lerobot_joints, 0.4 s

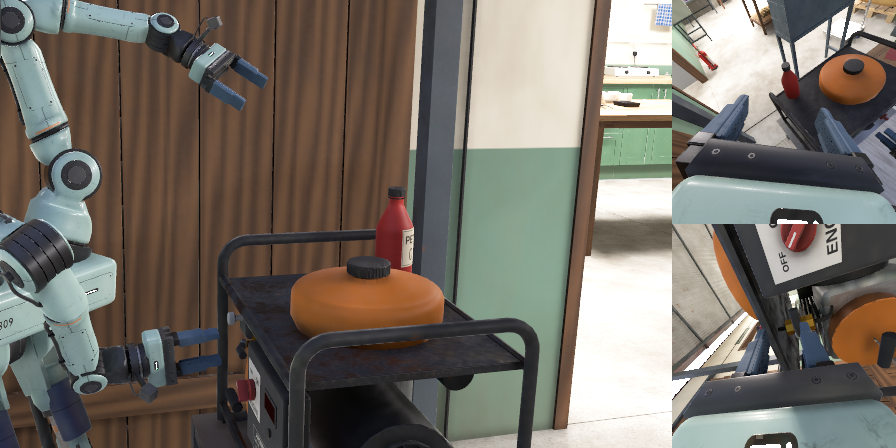R joints 13 80 10 114 125 83 63, 395 71 795, 69 72 10, -2 16 -99, 44. L joints 49 -43 5 125 39 34 98, 260 398 1231, 82 26 -51, 6 -93 -37, 94. Torso joints 331. Camera 1278 -1197 1405, -44 87 -23, 89 46 3
{"right_j1.pos": 12.9, "right_j2.pos": 79.8, "right_j3.pos": 10.0, "right_j4.pos": 113.8, "right_j5.pos": 124.6, "right_j6.pos": 83.5, "right_j7.pos": 63.3, "right_grip.pos": 47, "left_j1.pos": 48.9, "left_j2.pos": -43.2, "left_j3.pos": 4.7, "left_j4.pos": 124.6, "left_j5.pos": 39.4, "left_j6.pos": 33.8, "left_j7.pos": 97.6, "left_grip.pos": 100, "t1.pos": 331.2}

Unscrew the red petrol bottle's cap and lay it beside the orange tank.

{"right_j1.pos": 10.3, "right_j2.pos": 51.8, "right_j3.pos": 14.3, "right_j4.pos": 126.6, "right_j5.pos": 131.0, "right_j6.pos": 55.8, "right_j7.pos": 84.8, "right_grip.pos": 52, "left_j1.pos": 60.9, "left_j2.pos": -28.4, "left_j3.pos": 31.5, "left_j4.pos": 129.0, "left_j5.pos": 47.9, "left_j6.pos": -2.8, "left_j7.pos": 108.5, "left_grip.pos": 100, "t1.pos": 331.5}
